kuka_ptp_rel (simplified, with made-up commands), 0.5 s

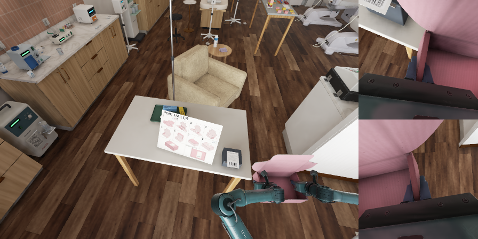R joints 91 43 -85 124 -119 90 -99, 470 -138 920, 55 -1 -84, -2 -100 0, 9. L joints 114 33 -110 121 -110 73 -89, 472 93 920, 55 -1 -83, -3 -100 -1, 9. Torso joints 287. Base. Camera 133 568 1929, 64 -1 -76, -1 -100 0

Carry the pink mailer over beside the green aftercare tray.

R: PTP_REL {A1 0.02, A2 -0.11, A3 -0.01, A4 -0.05, A5 0.00, A6 0.06, A7 0.03}
R: GRIP(7.5)
L: PTP_REL {A1 -0.01, A2 0.10, A3 -0.02, A4 0.03, A5 -0.03, A6 -0.05, A7 -0.04}
L: GRIP(7.5)
SET_base({forward -33.0, left 84.5, turn_left -6.59})
